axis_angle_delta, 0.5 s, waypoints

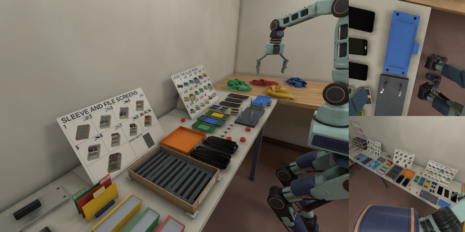R 379 -240 1060, 0 0 -100, -90 -44 0, 138. Base. Camera 159 1088 1360, 55 -71 -44, -80 -59 -5

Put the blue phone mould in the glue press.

position: 1.8 -3.4 -15.4; rotation: 0.00 -0.02 -1.00 27.1; gripper: 12.6
base: 0.0 0.0 0.0
